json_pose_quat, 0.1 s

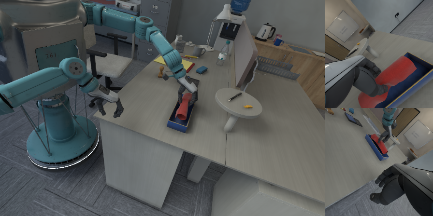R 518 -81 88, -1 0 -100, 85 53 -1, 30, tips 15 24 125, 21 70 126, 4 70 125. L 750 208 81, 4 1 -100, -99 -14 -5, 28, tips 15 -24 125, 21 -67 126, 4 -67 125. Base. Camera 879 -477 561, -26 74 -62, 88 45 16
{"right": {"position": [0.518, -0.081, 0.088], "rotation": [0.003, -0.486, -0.874, 0.002], "gripper": 0.030, "thumb": [0.015, 0.024, 0.125], "index": [0.021, 0.070, 0.126], "middle": [0.004, 0.070, 0.125]}, "left": {"position": [0.750, 0.208, 0.081], "rotation": [0.017, -0.754, 0.656, -0.015], "gripper": 0.028, "thumb": [0.015, -0.024, 0.125], "index": [0.021, -0.067, 0.126], "middle": [0.004, -0.067, 0.125]}, "base": [0.000, 0.000, 0.000]}

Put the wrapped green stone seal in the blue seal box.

{"right": {"position": [0.518, -0.082, 0.088], "gripper": 0.031, "index": [0.021, 0.070, 0.125], "middle": [0.004, 0.070, 0.126]}, "left": {"position": [0.751, 0.207, 0.073], "gripper": 0.012, "thumb": [0.016, -0.046, 0.119], "index": [0.020, -0.052, 0.122], "middle": [0.005, -0.059, 0.123]}}
